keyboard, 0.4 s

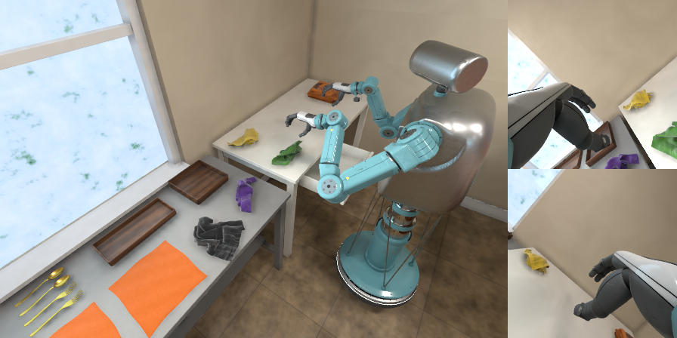R 378 657 1332, -42 85 31, -68 -52 51, 60, tips 15 9 125, 21 84 125, 4 85 125. L 163 656 1043, -42 85 31, 68 52 -52, 59, tips 15 -10 124, 21 -84 125, 4 -84 125. Base. Camera 1759, -3 65 76, 100 4 0

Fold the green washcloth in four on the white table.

B 1 -22 0.0
